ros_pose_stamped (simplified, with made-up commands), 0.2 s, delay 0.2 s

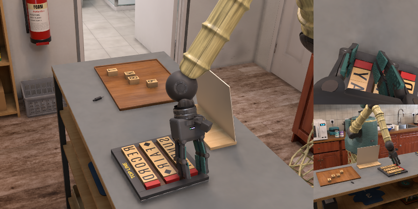R 743 -64 53, 5 42 -91, 99 -11 0, 45. Base. Camera 1303 589 752, -47 -72 -51, -85 53 4
pose: {position: {x: 0.7429, y: -0.0639, z: 0.0532}, orientation: {x: -0.725, y: -0.653, z: -0.163, w: 0.144}}
gripper: {position: 0.0448}
base: {forward: 0.0000, left: 0.0000, turn_left: 0.000}

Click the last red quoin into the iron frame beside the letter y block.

pose: {position: {x: 0.7433, y: -0.0590, z: 0.0671}, orientation: {x: -0.722, y: -0.656, z: -0.163, w: 0.145}}
